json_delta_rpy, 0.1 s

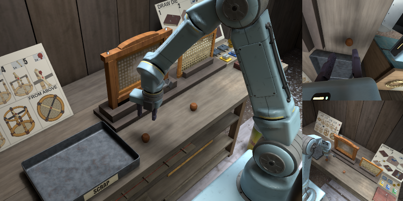R 449 112 111, 0 1 -100, -91 -41 0, 43. Base. Camera -98 618 779, 58 -52 -63, -67 -74 0

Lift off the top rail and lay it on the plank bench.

{"arm": {"position": {"x": 4.7, "y": -7.5, "z": 26.3}, "rotation": {"roll": 0.2, "pitch": 0.0, "yaw": -1.9}}}
